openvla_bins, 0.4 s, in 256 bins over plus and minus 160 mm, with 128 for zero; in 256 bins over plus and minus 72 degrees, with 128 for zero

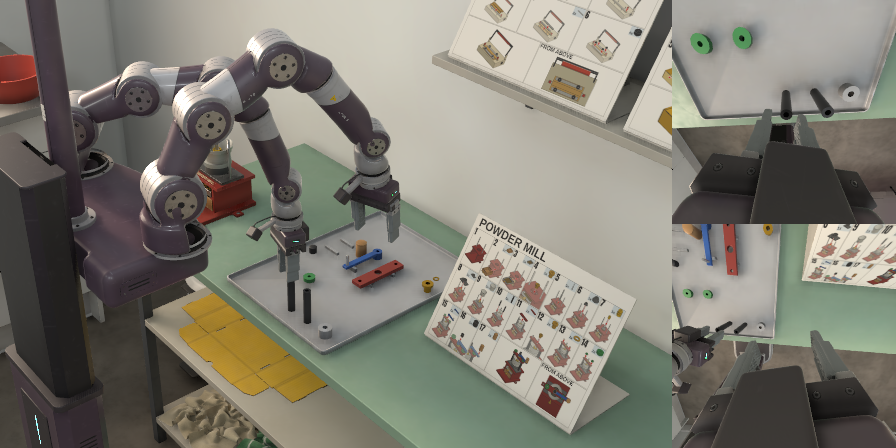R 84 9 2154, 7 79 61, 82 30 -49, 73. L -108 107 2361, -1 85 52, 42 47 -77, 34. Base. Camera 2276, 0 -85 -52

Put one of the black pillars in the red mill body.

128 128 128 128 128 128 197 128 132 129 128 128 128 93 128 128 128
